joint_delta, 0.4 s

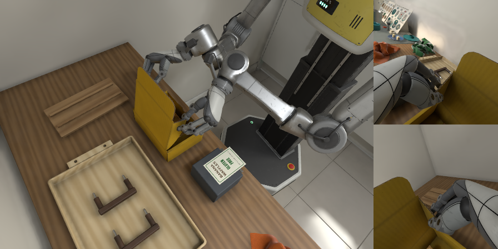R joints 13 14 -26 109 -23 -68 109, 674 -190 163, 66 42 -62, 55 -84 2, 3, tips 17 42 134, 26 64 138, 6 58 136, -11 53 130. L joints 33 7 -58 93 -30 -99 146, 654 -1 163, 74 -26 -62, -35 -94 -2, 3, tips 17 -42 134, 27 -65 137, 7 -59 136, -11 -54 130. Torso joints 863. Base. Camera 880 317 751, -34 -44 -83, -85 52 7

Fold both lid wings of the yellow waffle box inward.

R444507497503473566517497t499509497i498485495m500496499r500500500 L463518463511465518532497t500492497i498513496m500504499r500500500 T498 B500500500
